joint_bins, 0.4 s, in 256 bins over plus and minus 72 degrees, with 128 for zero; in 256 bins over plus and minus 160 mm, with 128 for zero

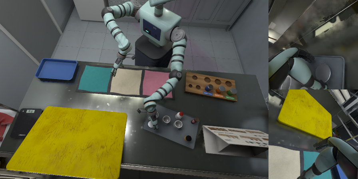R joints 117 28 -90 83 -130 86 -120, 557 63 194, 0 0 -100, 100 0 0, 81, tips 13 -10 103, 18 89 104, 3 90 105. L joints 65 49 -36 49 59 -102 109, 649 488 47, 0 -1 -100, -32 -95 0, 68, tips 12 1 104, 18 -80 105, 3 -80 105. Torso joints 229. Base. Camera 906 530 1055, -33 -29 -90, -68 73 1

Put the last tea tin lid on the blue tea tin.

128 128 128 128 128 128 128 255 128 128 128 128 128 128 128 128 128 128 127 127 126 126 131 127 216 128 128 128 128 128 128 128 128 128 128 128 128 128
